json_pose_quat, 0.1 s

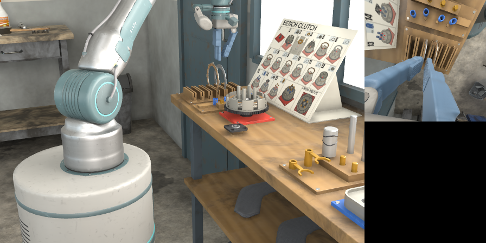R 620 307 139, -2 1 -100, -98 22 3, 7. Base. Camera -291 -1059 437, 46 83 -31, 87 -49 -3
{"arm": {"position": [0.620, 0.307, 0.139], "rotation": [0.006, 0.626, -0.780, -0.013], "gripper": 0.007}, "base": [0.000, 0.000, 0.000]}

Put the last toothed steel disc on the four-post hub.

{"arm": {"position": [0.622, 0.314, 0.137], "rotation": [-0.007, 0.634, -0.773, -0.008], "gripper": 0.008}}
